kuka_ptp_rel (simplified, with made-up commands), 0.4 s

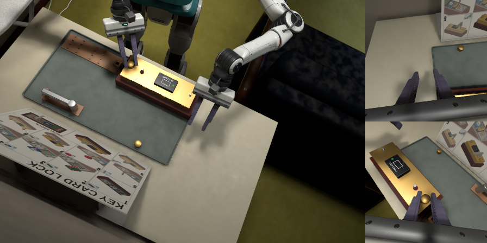R joints 82 34 -86 126 -125 78 64, 451 -27 115, 48 28 -83, 50 -87 0, 26. L joints 71 52 -67 99 -120 71 36, 617 261 118, 56 -9 -83, -16 -99 0, 41. Torso joints 389. Base. Camera 944 121 1044, -33 9 -94, -21 96 16

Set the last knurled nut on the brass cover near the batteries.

R: GRIP(16.2)
L: PTP_REL {A1 1.90, A2 -15.36, A3 -2.43, A4 -11.11, A5 -5.92, A6 2.17, A7 4.75}
